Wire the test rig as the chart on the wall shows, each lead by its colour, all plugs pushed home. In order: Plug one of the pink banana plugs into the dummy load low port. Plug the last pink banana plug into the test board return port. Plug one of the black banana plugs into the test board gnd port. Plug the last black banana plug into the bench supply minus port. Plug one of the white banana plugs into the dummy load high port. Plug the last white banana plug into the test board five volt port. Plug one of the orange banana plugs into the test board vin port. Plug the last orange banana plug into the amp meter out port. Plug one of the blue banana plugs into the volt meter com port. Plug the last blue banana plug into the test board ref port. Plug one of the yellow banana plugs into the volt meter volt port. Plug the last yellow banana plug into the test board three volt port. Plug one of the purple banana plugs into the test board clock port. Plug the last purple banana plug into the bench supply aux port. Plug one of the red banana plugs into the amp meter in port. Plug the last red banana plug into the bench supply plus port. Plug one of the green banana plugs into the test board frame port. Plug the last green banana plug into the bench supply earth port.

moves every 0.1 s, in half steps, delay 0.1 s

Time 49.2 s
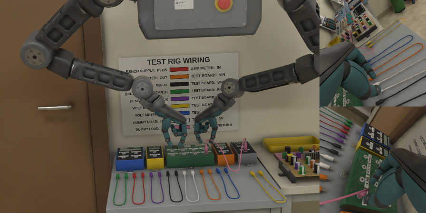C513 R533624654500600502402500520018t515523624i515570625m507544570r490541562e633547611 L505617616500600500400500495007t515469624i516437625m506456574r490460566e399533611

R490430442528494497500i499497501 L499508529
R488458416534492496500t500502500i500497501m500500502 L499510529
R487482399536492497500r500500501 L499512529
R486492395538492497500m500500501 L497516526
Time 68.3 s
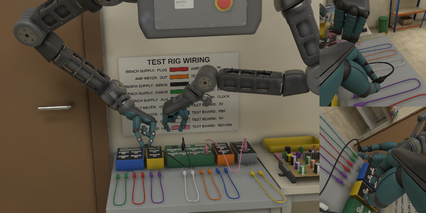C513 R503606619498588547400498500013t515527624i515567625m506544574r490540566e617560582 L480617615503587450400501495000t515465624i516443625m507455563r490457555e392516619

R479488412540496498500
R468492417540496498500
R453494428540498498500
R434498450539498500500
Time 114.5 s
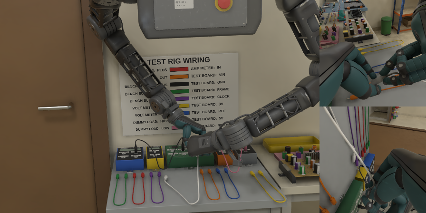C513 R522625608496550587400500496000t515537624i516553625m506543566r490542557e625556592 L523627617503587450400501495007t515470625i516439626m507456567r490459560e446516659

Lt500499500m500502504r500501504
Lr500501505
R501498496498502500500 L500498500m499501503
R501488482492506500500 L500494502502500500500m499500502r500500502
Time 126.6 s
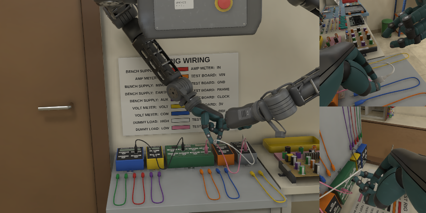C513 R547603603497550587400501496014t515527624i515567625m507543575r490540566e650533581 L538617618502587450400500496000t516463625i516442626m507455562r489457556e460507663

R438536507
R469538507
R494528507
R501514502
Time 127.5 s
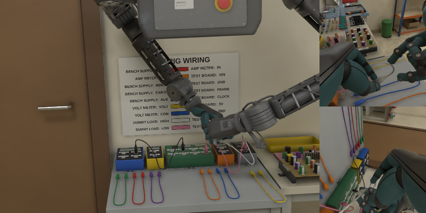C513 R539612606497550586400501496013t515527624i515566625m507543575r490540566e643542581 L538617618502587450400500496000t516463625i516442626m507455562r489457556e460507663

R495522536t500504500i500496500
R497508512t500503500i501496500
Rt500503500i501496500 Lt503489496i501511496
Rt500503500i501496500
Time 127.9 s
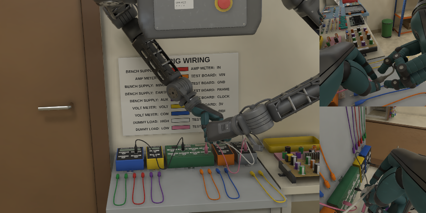C513 R538615610497550587400501496006t515532624i516562625m507543575r490540566e642543582 L538617618502587450400500496000t516463625i516442626m507455562r489457556e460507663

Rt500503500i500496500
R500500500t500503500i500496500
Rt500503500i500496500
Rt500504500i501495500 Lt500489497
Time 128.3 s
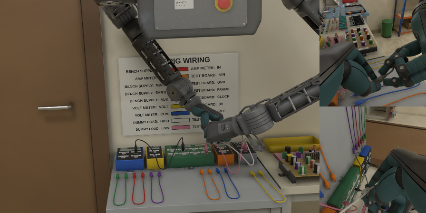C513 R538615610497550586400501496000t515535624i516557625m507543575r490540566e642543582 L538617618502587450400500496000t517464624i516443626m507455562r489457556e460507663

Rt500499500i501495500
Rt500503499i500497499m500500499
Rt500508498i501492497m500500497r500500498
Rt500510498i501492497r500500497
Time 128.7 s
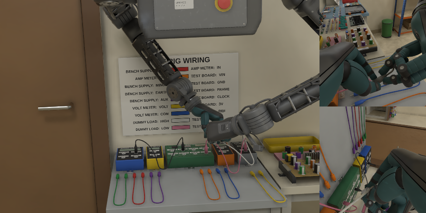C513 R538615610497550586400501496000t515535624i516554626m507543574r490540566e642543582 L538617618502587450400500496000t517463625i516442626m507455562r489457556e460507663

Rm500500497r500500497
Rm500500497r500500497
Rt501508497i502491497m500500497r500500497
Rm500500497r500500497
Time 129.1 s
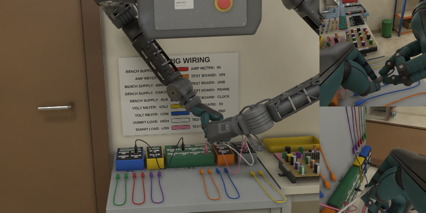C513 R538615610497550586400501496000t515537624i516554626m507544570r490540562e642543582 L538617618502587450400500496000t516464625i516442626m507455562r489457556e460507663

hold
Ri501491497m500500497r500501497
hold
Rm500500497
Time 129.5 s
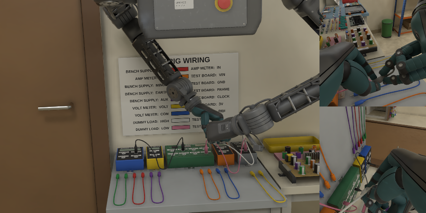C513 R538615610497550586400500496000t515537624i517554626m507544566r490541558e642543582 L538617618502587450400500496000t516464625i516442626m507455562r489457556e460507663

Rm500501498r500501499 Lt500492498i501507498
Lt500498500i500502500
Lt500502500i500499500
Lt501504500i500497500
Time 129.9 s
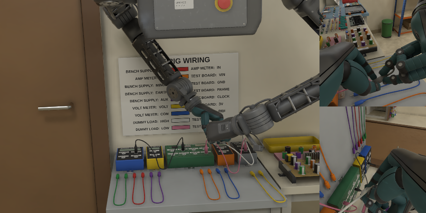C513 R538615610497550586400501496000t515537624i517554626m507545564r490542557e642543582 L538617618502587450400500496002t516465625i516441626m507455562r489457556e460507663

Lt500505499i499496499m500500501r500500501
Li500496499m500501505r500501505
Li500498500m500501504
Lm500501507r500501505
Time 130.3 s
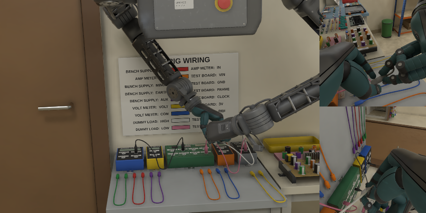C513 R538615610497550586400501496000t515537624i517554626m507545564r490542557e642543582 L538617618502587450400500496008t516469624i516437626m507456566r489458560e460507663

Lt499500500i500501500r501501505
L500500502m500499504r501501504
L501494504m500500502r500501503
L499478512m500500502r500501502
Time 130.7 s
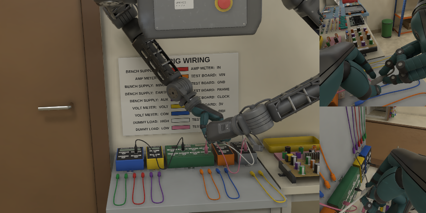C513 R538615610497550586400501496000t515537624i517554626m507545564r490542557e642543582 L538617618502587450400500496007t515469624i516437626m507456571r490459565e460506663

L491466518
L469470515m499500502
L448484501506498501500
L436500485518500501500m500500501
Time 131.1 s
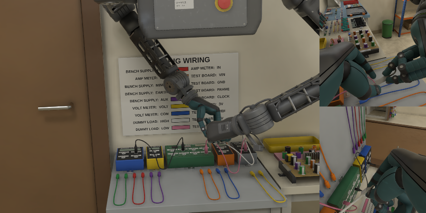C513 R538615610497550586400501496000t515537624i517554626m507545564r490542557e642543582 L531611621502589454400500495007t515469624i516437626m506456574r490460566e454500664

L436510477531500502500
R500500500 L438514476537500501500
R500500508494502500500 L439514474537500501500
R498496532483504502500 L440516476536500503500
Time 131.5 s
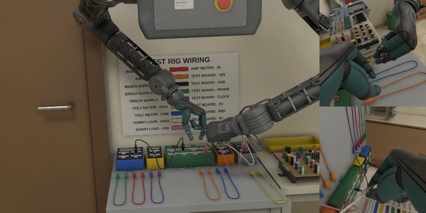C513 R538615611497552586400500496000t515537624i517554626m507545564r490542557e642543583 L519614617502597474400501495007t515469624i516437626m506456574r490460566e428512655

R497492553473506501500 L444516477534500503500e414544432
R497492559470506503500 L451514481531500502500e428536434
R497492553472506503500 L459510483524500502500e438532436
R495492550472506503500 L472506489516500502500e457522452
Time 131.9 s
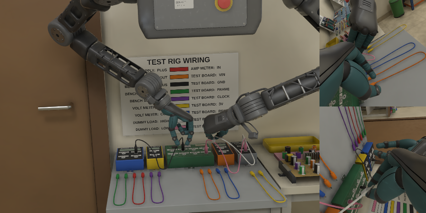C513 R537614621499567574400498501000t515537624i517554626m507545564r490542557e644541588 L509617614500600496400500495007t515469624i516437626m506456574r490460566e412520640

R494492554470506503500 L487504495508500500500e476512471
R496492565468508502500 Le491506487
R497492567464508503500 L500502500
R495492569462508503500
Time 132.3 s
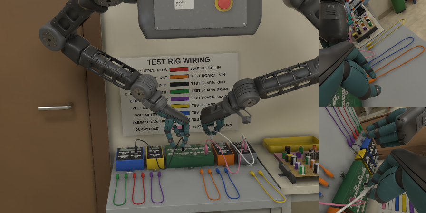C513 R536613633501582557400497506000t515537624i517554626m507545564r490542557e644540598 L507617613500600500400500495007t515469624i516437626m506456574r490460566e408522636

R495490569462508503500
R495492569462508505500
R495494567462508505500
R495496569462508503500
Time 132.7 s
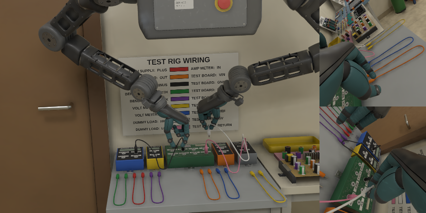C513 R535612649502595530401498513000t515537624i517554626m507545564r490542557e642537614 L507617613500600500400500495007t515469624i516437626m506456574r490460566e408522636

R495498569462508503500
R495508567462510505500
R497522561466508504500
R496542547474506504500
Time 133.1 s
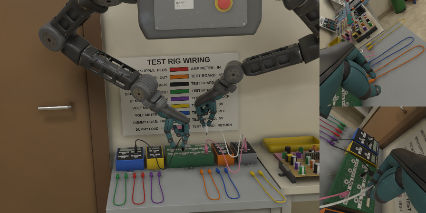C513 R534614660501600508402500518000t515537624i517554626m507545564r490542557e638533629 L507617613500600500400500495007t515469624i516437626m506456574r490460566e409522636

R496552532483504502500
R498550514
R500534508
R502518500
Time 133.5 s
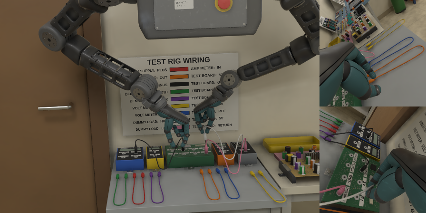C513 R534624665500600500402500520000t515537624i517554626m507545564r490542557e632535633 L507617613500600500400500495007t515469624i516437626m506456574r490460566e409522636

hold
hold
R500500500
hold
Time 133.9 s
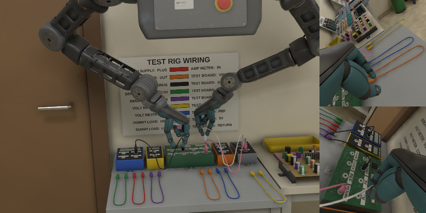C513 R534625664500600500402500520000t515537624i517554626m507545564r490542557e632535633 L507617613500600500400500495007t515469624i516437626m506456574r490460566e409522636

hold
hold
hold
R499508498499500504500
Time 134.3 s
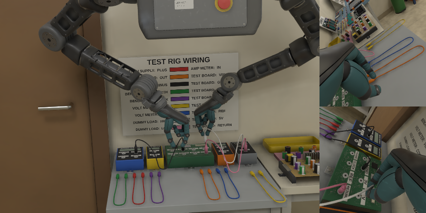C513 R534625664500600500402500520000t515537624i517554626m507545564r490542557e632535633 L507617613500600500400500495007t515469624i516437626m506456574r490460566e409522636

R499516498500500506500
R498518500500500506500
R495516503
R495514505
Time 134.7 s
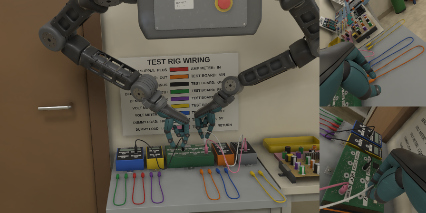C513 R533628664497600500402497520000t515537624i517554626m507545564r490542557e631536633 L507617613500600500400500495007t515469624i516437626m506456574r490460566e409522636

R495512503
hold
hold
hold
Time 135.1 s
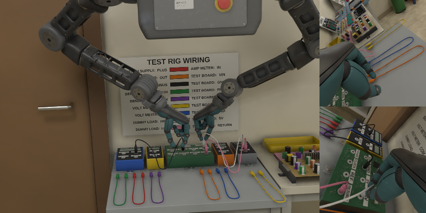C513 R533629665497600500402497520000t515537624i517554626m507545564r490542557e630537633 L507617613500600500400500495007t515469624i516437626m506456574r490460566e409522636

hold
hold
R503510497
R507520496
R508526494
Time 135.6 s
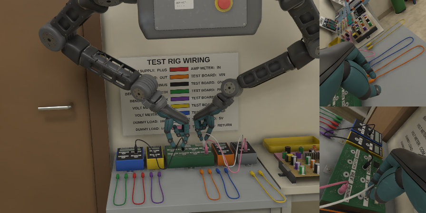C513 R533631665497600500402497520000t515537624i517554626m507545564r490542557e630537633 L507617613500600500400500495007t515469624i516437626m506456574r490460566e409522636

R507524496
R506526493
R506524493
R506524491
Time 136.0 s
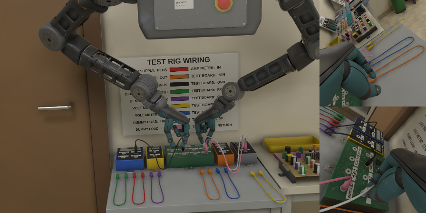C513 R533633665496600501402496520000t515537624i517553626m507545564r490542557e630538633 L507617613500600500400500495007t515469624i516437626m506456574r490460566e409522636

hold
hold
hold
R503512495t501508498i501492497m500500501r500500501
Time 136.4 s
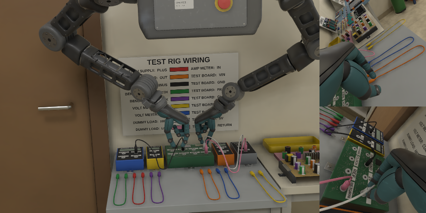C513 R533633665496600501402496520000t515537624i517554626m507545564r490542557e630538633 L507617613500600500400500495007t515469624i516437626m506456574r490460566e409522636

R500502498t501505499i501495498m500500502r500500502
R500502498t501498500i500504500m500498504r500499505
R500496500t501492500i499511500m500497506r500499505
R500472502t500491500i498512500m500500507r500499506
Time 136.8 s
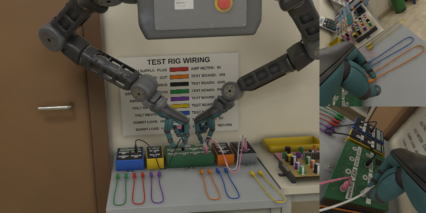C513 R533633665497600500402497520000t515535624i517556625m507543567r490541561e630538633 L507617613500600500400500495007t515469624i516437626m506456574r490460566e409522636

R498442501t500492501i499510500m500501505r500499505e519476505
R501424490511498499500m499501503
R502422469524496496500t500499500i500501500
R501442438530494495500m500500501
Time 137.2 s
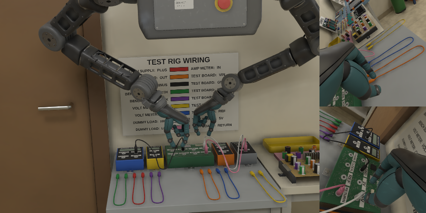C513 R533620664497600505402496519014t515526625i515567625m506543574r490540566e636534630 L507617613500600500400500495007t515469624i516437626m506456574r490460566e409522636

R500466419534492494500
R503484408538492495500
R504494404538492495500
R504498404538492495500
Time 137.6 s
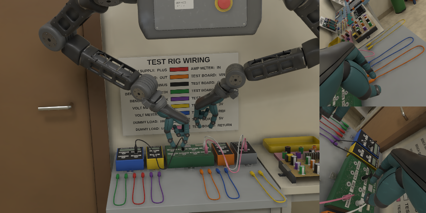C513 R534613648500595530401495513013t515527624i515567625m506543574r490540566e642538612 L507617613500600500400500495007t515469624i516437626m506456574r490460566e409522636

R504498406540492496500
R504498406541492494500
R504498406539492493500e504506414 L504500501e498506493
R503498408538490495500 L519502513e509514498
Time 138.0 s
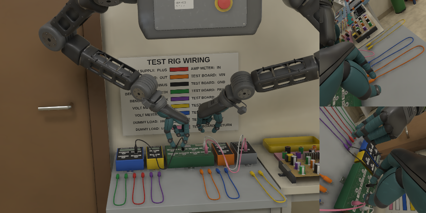C513 R535612629501584555400496506013t515527624i515567625m506543574r490540566e644541592 L507617613500600500400500495007t515469624i516437626m506456574r490460566e408522636

R505498410538490495500 L539504525
R505500408538492495500 L552504530
R505502410538492495500 L554502530
R503516418536492495500 L548504529
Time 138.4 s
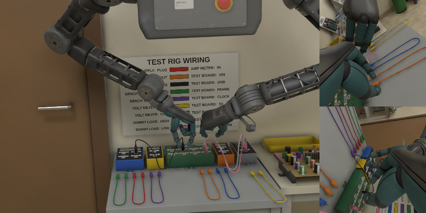C513 R536611608499564577400499499013t515527624i515567625m506543574r490540566e643541578 L517618618500600500400500495007t515469624i516437626m506456574r490460566e416525641

R503530431532492496500 L546504528
R502536461521496497500 L538502522
R501534490 L530504518
R499520504 L544522530
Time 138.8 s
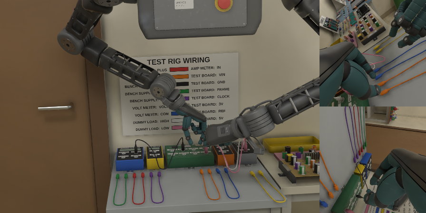C513 R536616599497551586400502496013t515527624i515567625m506543574r490540566e639544573 L524619623500600499400500495007t515469624i516437626m506456574r490460566e424527645

L559544542
R501500502 L552564538e567528511
L526574525e550532498
L507564514
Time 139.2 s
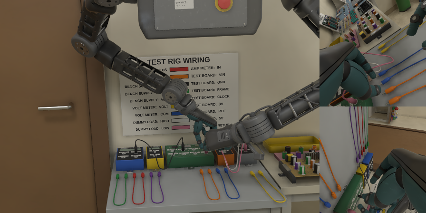C513 R536618599497551586400502496013t515527624i515567625m506543574r490540566e638545574 L534629630500600500400500495007t515469624i516437626m506456574r490460566e437532648

L500546506
L499522504
hold
hold
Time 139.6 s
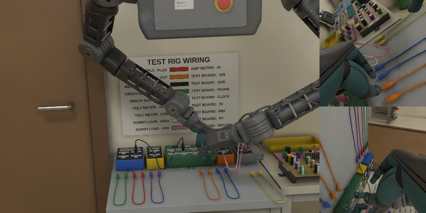C513 R536618599497551586400502496013t515527624i515567625m506543574r490540566e638545574 L535637632500600500400500495007t515469624i516437626m506456574r490460566e439535646

L500500500
L502504499
L505526497502502500500
L508546494
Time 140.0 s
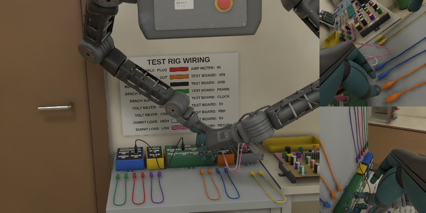C513 R536618599497551586400502496013t515527624i515567625m506543574r490540566e638545574 L535638632500600500400500495007t515469624i516437626m506456574r490460566e440536645

L506550493500502500500
L503538497
L500526502
L500516500
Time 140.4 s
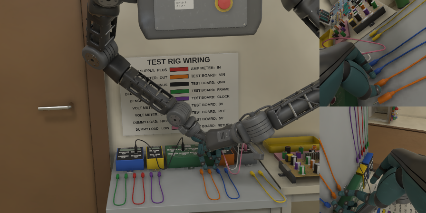C513 R536618599497551586400502496013t515527624i515567625m506543574r490540566e638545574 L536647631500600500400500497007t515469624i516437626m506456574r490460566e443541642

L500508500
hold
hold
hold
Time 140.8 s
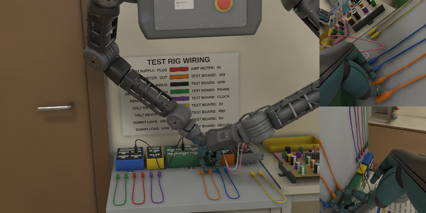C513 R536618599497551586400502496013t515527624i515567625m506543574r490540566e638545574 L536648631500600500400500497007t515469624i516438625m506456574r490460566e443542642

Lt500496500i500504500
hold
Lt500496500i500505500
R500500500 Lt500496500i501506500
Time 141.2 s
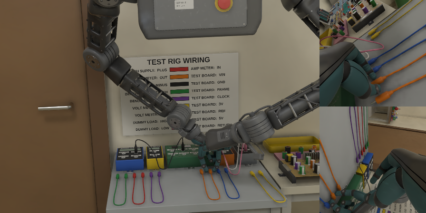C513 R536618599497551586400502496013t515527624i515567625m506543574r490540566e638545574 L536648631501600500400501497002t515466624i516441626m506456574r490460566e443542642

Lt500496500i501506500
Lt500497499i501505498
Lt501491497i502511496m500500498r500500498
Lt501487496i502514495m500500497r500500497
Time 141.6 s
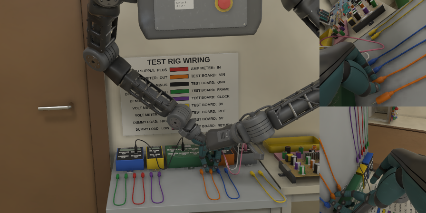C513 R536618599497551586400502496013t515527624i515567625m506543574r490540566e638545574 L536648631501600500400501497001t515465625i516442626m506456574r490460566e443542642

L496500499m500500497r500500497
R500502502 L496488499t501488497m500500497r500500497
R500504506 L499474498498500501500m500500497r500500497
R502506509500500502500 L501462496489500501500m500500497r500500497
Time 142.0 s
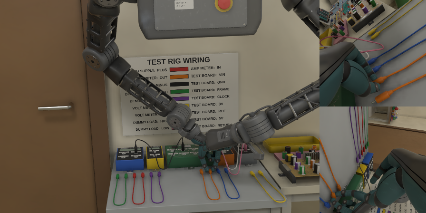C513 R536618599497551586400502496013t515527624i515567625m506543574r490540566e638545574 L536646631500600500400500496000t515464625i516444626m507456570r490460562e442540643

R502506509 L502458490480500499500
R500506508 L502458484471500499500m500500497r500499497
R500506508 L502462476468500498500
R502506507502498500500 L502464476467500500500
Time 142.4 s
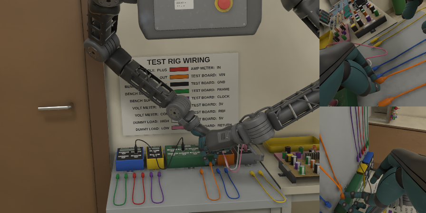C513 R536619601497551586400501496013t515527624i515567625m506543574r490540566e638545575 L536638627500599484400500496000t515464625i516444626m507456566r490459558e446530652

R502506507 L503466474465500499500m500500497r500499498
R502506507500500502500 L503466474465498499500
R502504509 L502470476468498498500
R500504506 L502476478473500499500m500499499r500499499e534470513
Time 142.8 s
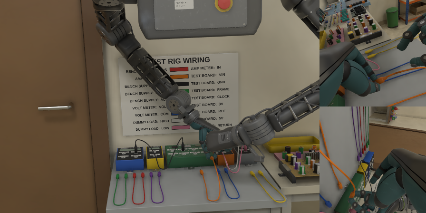C513 R537621603496551586400500495013t515527624i515567625m506543574r490540566e638546576 L536630621502592461400500496000t515464625i516444626m507456563r490458556e458517660

R501504504 L500484484480500499500
R500502502 L499492489
L499498498496500501500
hold
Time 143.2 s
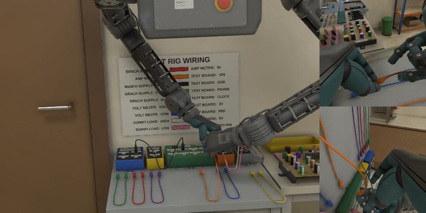C513 R537621604496551586400500495013t515527624i515567625m506543574r490540566e638546576 L536627618502587450400500496000t515464625i516444626m507455563r490457555e460516660

hold
hold
hold
R496516524t500504500i500495500e494510517
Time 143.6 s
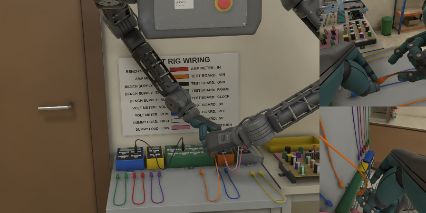C513 R537621604496551586400500496013t515527624i515567625m506543574r490540566e638545576 L536627618502587450400500496000t515464625i516444626m507455563r490457555e460515660

R493532544
R494526540t500504500i500495500
Rt500504500i500495500
Rt500504500i500495500
